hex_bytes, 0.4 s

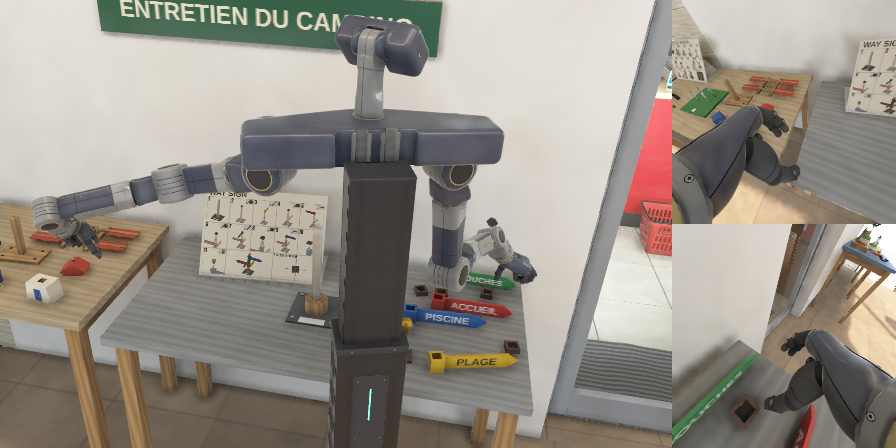R 600 1103 1687, 0 95 33, 100 0 0, 79, tips 15 0 125, 24 94 125, 6 94 125, -10 40 66, -21 39 59. L -631 899 1472, 38 90 20, 47 0 -88, 56, tips 15 -12 125, 24 -82 125, 6 -83 125, -10 -40 66, -21 -40 59. Base. Camera 1938, 1 48 88, 100 -3 0

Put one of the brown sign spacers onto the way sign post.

87F6D275774D7C0A052C68008008008008008008008008008008008008008008008008008008008008006AA800800800800800800800800800800800800800800800800800800
